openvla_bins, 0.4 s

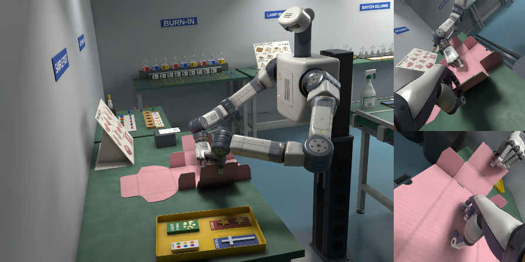R 55 187 1791, 6 95 30, 20 29 -94, 36, tips 14 12 112, 15 82 113, 6 43 74, -10 41 66, -22 39 59. L 87 158 1561, 2 87 49, 21 48 -85, 0, tips 18 -34 107, 20 -49 106, 6 -45 64, -10 -43 57, -21 -41 51. Base. Camera 1544, -7 -95 -31

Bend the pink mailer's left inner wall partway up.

128 128 128 128 128 128 100 128 128 127 128 129 128 128 128 128 128 128 128 128 128 128 122 108 151 115 130 125 0 128 128 128 128 128 128 128 128 128 127 127 127 128 128 128 128 128 128
